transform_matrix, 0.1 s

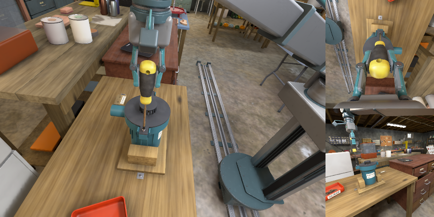R 804 258 407, 1 0 -100, 99 12 1, 34. Base. Camera 777 561 607, -4 -73 -69, -99 -5 11
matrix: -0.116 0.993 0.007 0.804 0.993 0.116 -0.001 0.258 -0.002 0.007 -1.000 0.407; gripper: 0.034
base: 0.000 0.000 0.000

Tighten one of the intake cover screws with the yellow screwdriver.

matrix: 0.528 0.849 0.003 0.805 0.849 -0.528 0.003 0.258 0.004 0.001 -1.000 0.405; gripper: 0.000
